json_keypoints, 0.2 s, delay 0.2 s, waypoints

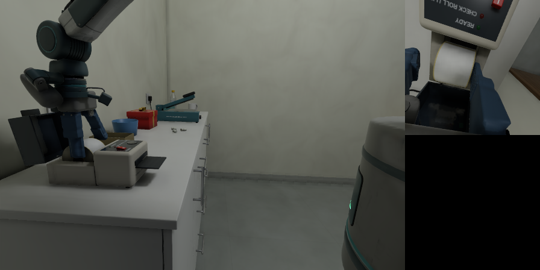R 660 368 80, -1 0 -100, -71 71 0, 90. Camera 115 449 240, 73 -65 -23, -66 -75 2
{"arm": {"points": [660.8, 368.0, 200.2, 698.9, 329.3, 80.0, 621.2, 406.7, 80.4]}}

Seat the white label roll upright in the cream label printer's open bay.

{"arm": {"points": [659.0, 371.5, 309.1, 697.3, 332.7, 189.0, 618.9, 409.5, 189.3]}}
